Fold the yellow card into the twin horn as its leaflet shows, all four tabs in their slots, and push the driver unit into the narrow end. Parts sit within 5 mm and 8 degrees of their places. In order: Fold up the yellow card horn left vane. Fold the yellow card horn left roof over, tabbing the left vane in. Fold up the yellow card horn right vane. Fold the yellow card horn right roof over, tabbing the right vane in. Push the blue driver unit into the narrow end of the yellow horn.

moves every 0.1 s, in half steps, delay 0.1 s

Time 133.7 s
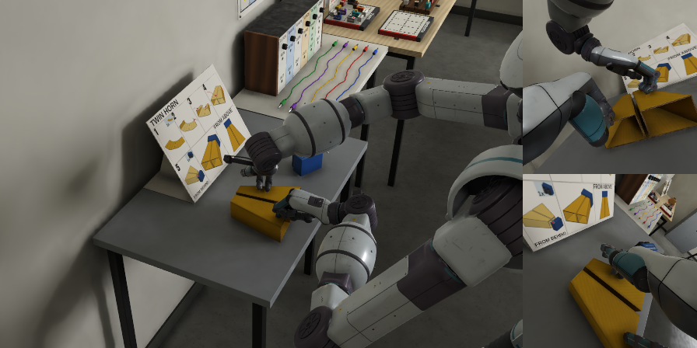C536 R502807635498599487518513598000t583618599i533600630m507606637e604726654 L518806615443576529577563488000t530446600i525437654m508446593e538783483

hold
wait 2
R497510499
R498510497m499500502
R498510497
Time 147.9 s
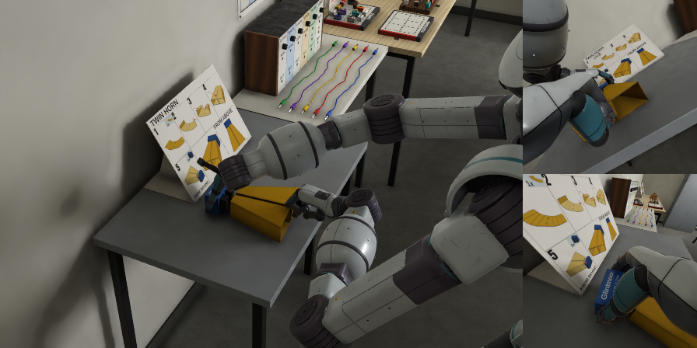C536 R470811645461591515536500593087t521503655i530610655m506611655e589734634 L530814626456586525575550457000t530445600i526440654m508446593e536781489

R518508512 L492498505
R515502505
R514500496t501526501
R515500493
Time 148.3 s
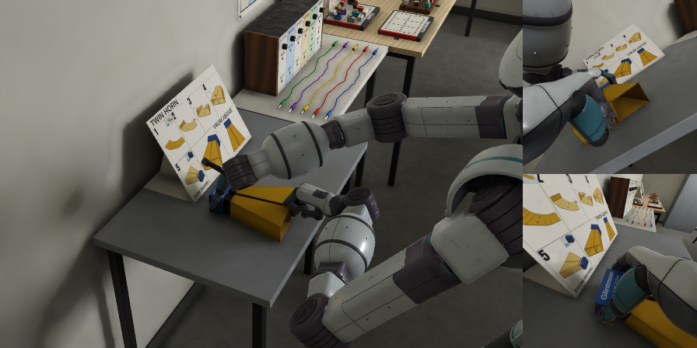C536 R473813647461591515536500593087t521503655i530610655m506611655e591735637 L529814627456586525575550457000t530445600i526440654m508446593e536781490

R516500495
R516500495
R511500498
R503502498e500494504
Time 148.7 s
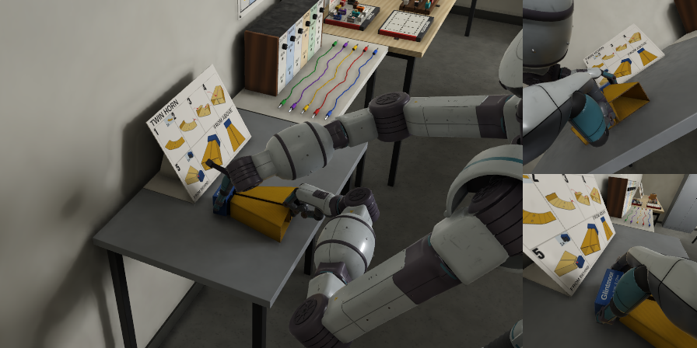C536 R476813646461591515536500593087t521502655i530610655m506611655e594735639 L529814627456586525575550457000t530445600i526440654m508446593e536781490

R500502500499500498500
hold
hold
hold
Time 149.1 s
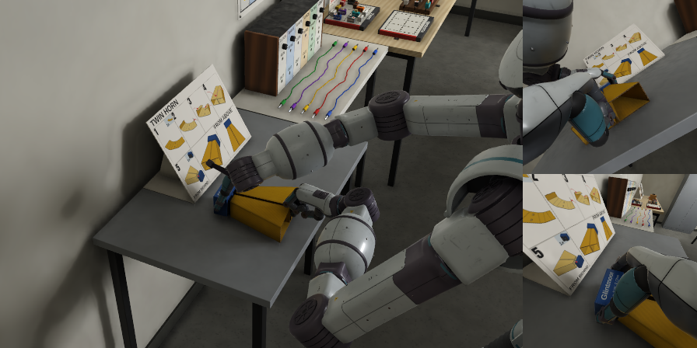C536 R476813646462591515536499593087t521502655i530610655m506611655e593735639 L529814627456586525575550457000t530445600i526440654m508446593e536781490

R507500496498498501500
R512500492
R516502492t502526501m500485499
R516502495
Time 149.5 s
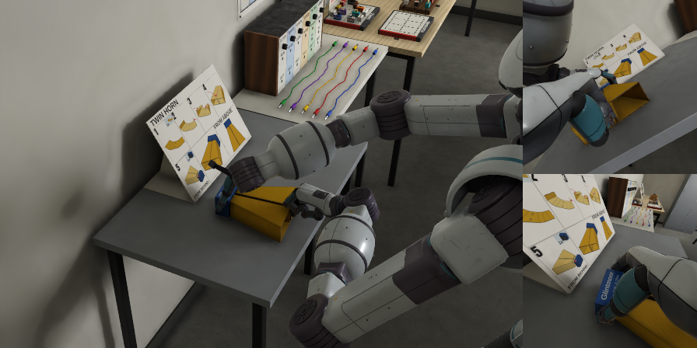C536 R478813645461591515535500594087t521502655i530610655m506611655e595735641 L529814627456586525575550457000t530445600i526440654m508446593e536781490

R514502496
R509502496
R506502498 Li500499500
hold
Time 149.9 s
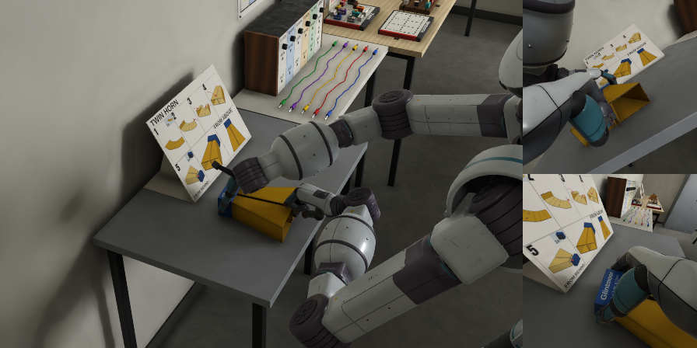C536 R480813644461591515535500594087t522502655i530609655m506610655e596735642 L529814627456586525575550457000t530445600i526444652m508446593e536781490

Li499496502
Li499494502
hold
Li499495502
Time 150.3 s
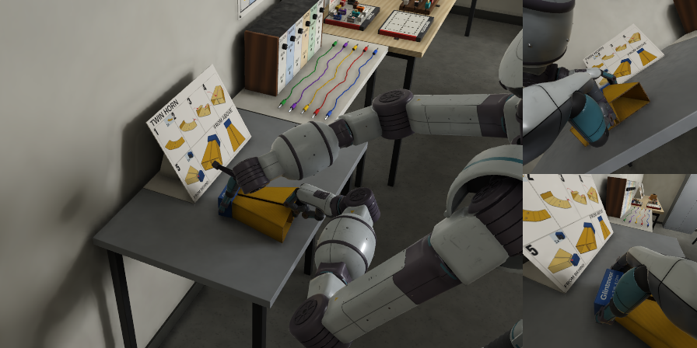C536 R480813644461591515535500594087t522502655i530609655m506610655e596735642 L529814627457586525575550457000t530446600i526443653m508446593e536781490

hold
R502500499 L502496499i499494502
L513496494i499494502
R500498500500500500500t500513501i499487500m500493499 L516494495e501500502
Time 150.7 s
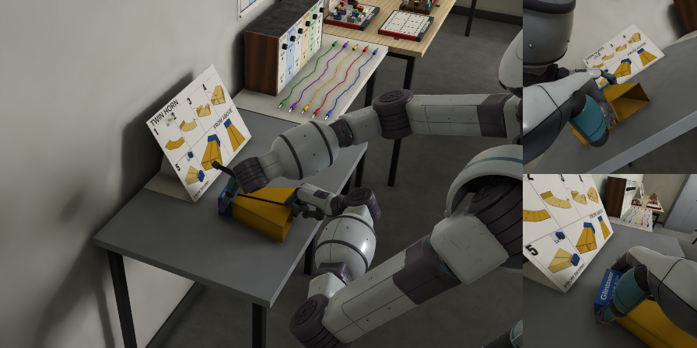C536 R480813644461591515535500594087t522502655i530609655m506610655e597735642 L530813626457586525575550457000t530446600i526442653m508446593e536781490

Rt501500500i501500500m501500500 L511496498i499496501e498498504
Rt500499500i500501500m500501500 L503498501i500501500
Rm500501500 Li500502499
Rt500500501i500501500m500501500 Li501503499
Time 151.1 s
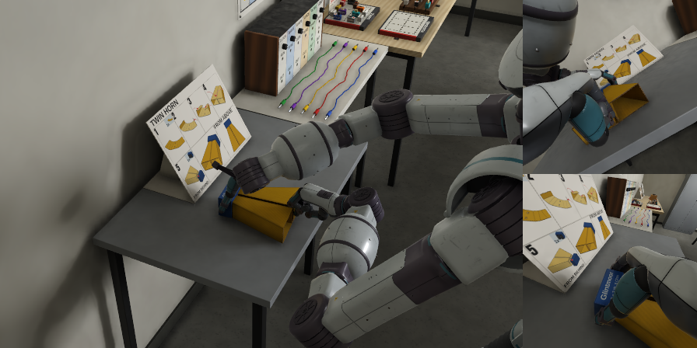C536 R480813644462591515535499594092t522499654i531611655m507612655e596735642 L531813626456586525575550457000t530445600i525438654m508446593e536781490

hold
Rt500497500i500505500m500505500 Li500502500
Rt500492498i500511500m500512499
Rt500490497i499512500m499517499 Li500501500
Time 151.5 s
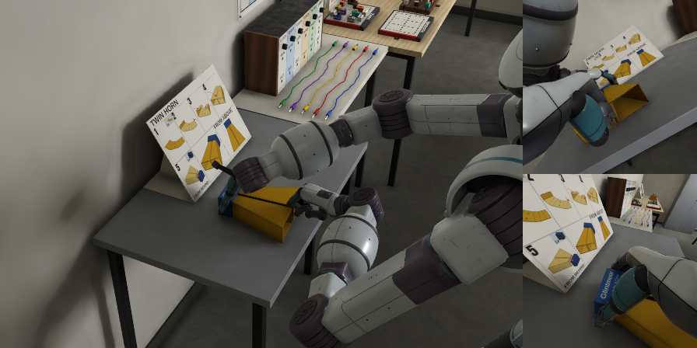C536 R480812644461591515535499594100t522495654i531615655m506616655e596735642 L531813626456586525575550457000t530445600i526440654m508446593e536781490

Rt500490497i499508500m499511499
Rt500496499i499503500m500503500
Rm500498500
hold
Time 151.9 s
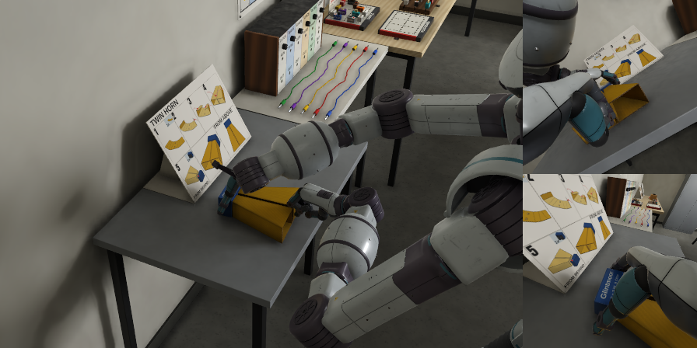C536 R480812644461591515535500594119t522486652i530626655m506628655e596735642 L531813626456586525575550457000t530445600i526440654m508446593e536781490

Rt499502501
hold
Rt499502501i500502499
Rt500502501
Ri501503499
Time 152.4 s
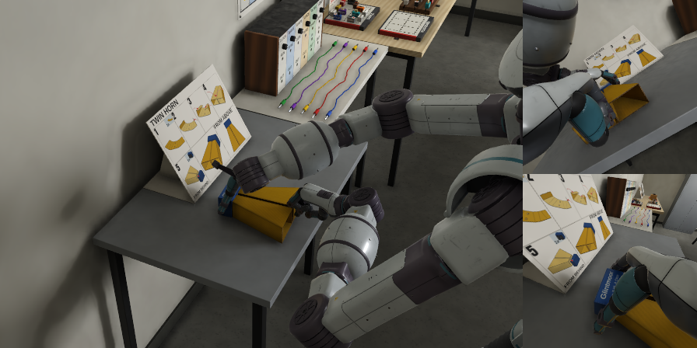C536 R480812644461591515535500594118t521488652i530625655m506627655e597735643 L531813626456586525575550457000t530445600i526440654m508446593e536781490

R500488500i501506498m500501500 L505486497
R500462500i501507498 L511460491
R500432504t500498499e502464522 L511428481e483484496
R503410508i500503499m500501500e505452530 L508404471e473476491
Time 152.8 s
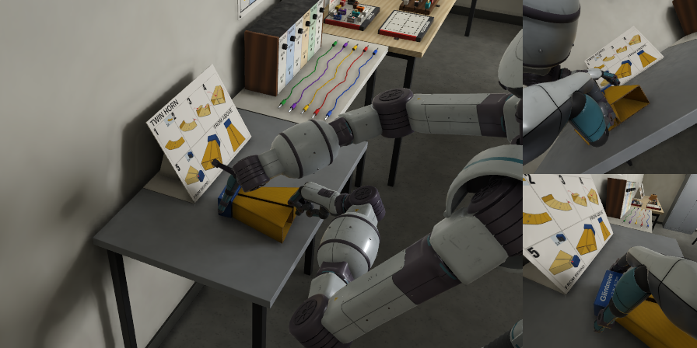C536 R480809644461591515535500594117t521489653i530626655m506628655e597734643 L532810625456586525575550457000t530445600i526440654m508446593e536781490

R507404515i499501500m500502500e509450532 L497396462e469470485
R510406522e513454532 L488400455e467470478
R510420530500500500500t500499500e515460531 L483414459e470470479
R510444530t500499500i500502500m500501500e514470525 L485436467e476476482
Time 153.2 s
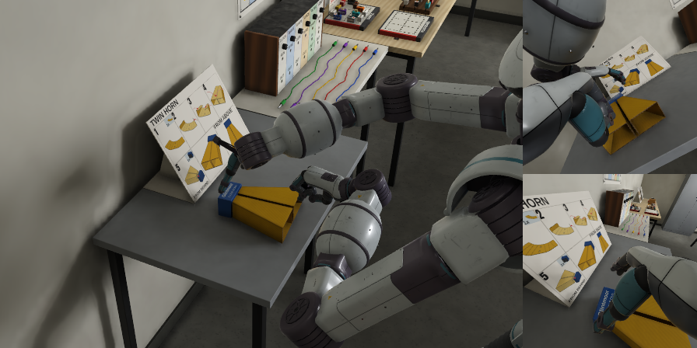C536 R481791647461591515535500594119t522487652i530628654m506629655e599725650 L532790618456586526575551457000t530445600i526440654m508446593e530775486

R507466522t500499500 L489460479
hold
L496496498
hold
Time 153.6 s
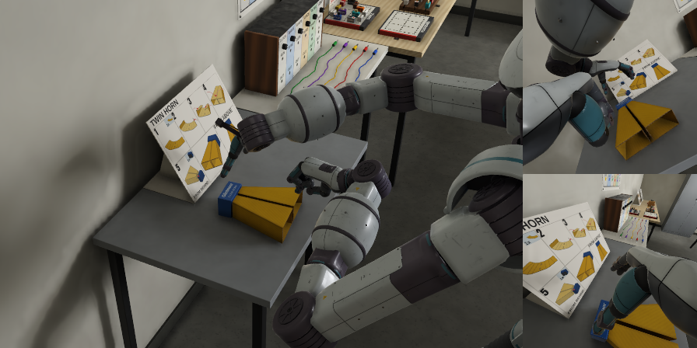C536 R483782651461591515535500594119t521486652i530629653m506630655e601720654 L530780613456586525575550457000t530445600i526440654m508446593e527772483

hold
L503500501
hold
hold
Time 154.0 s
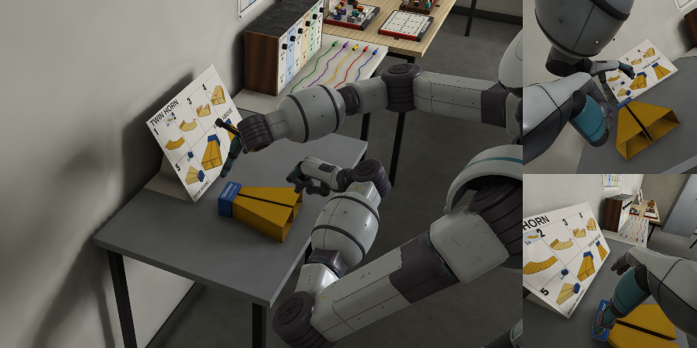C536 R482782651461591515535500594119t521486652i530630653m506630655e601720653 L530780613456586525575550457000t530445600i526440654m508446593e527772484

hold
hold
hold
hold
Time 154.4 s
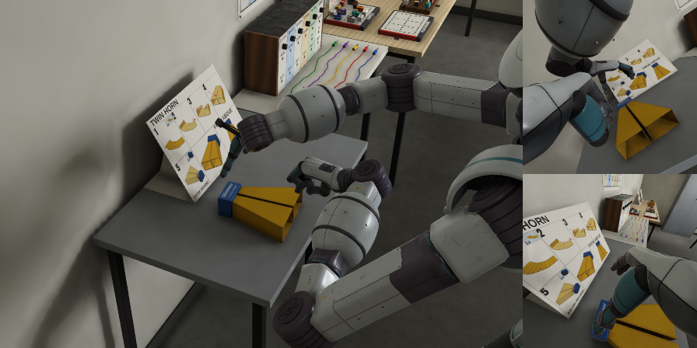C536 R482782651461591515535500594119t521486652i530630653m506630655e601720653 L530780613456586525575550457000t530445600i526440654m508446593e527772484

hold
hold
hold
hold
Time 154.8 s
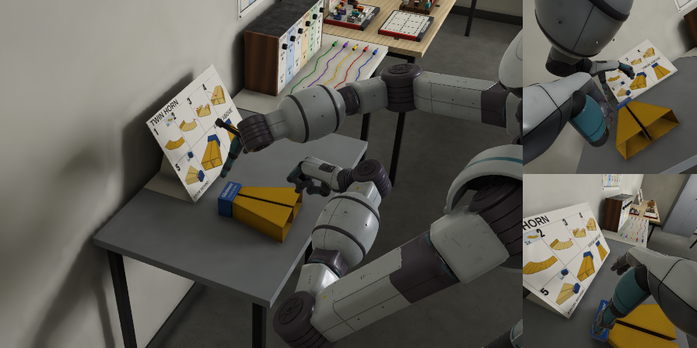C536 R482782651461591515535500594119t521486652i530630653m506630655e601720653 L530780613456586525575550457000t530445600i526440654m508446593e527772484

done
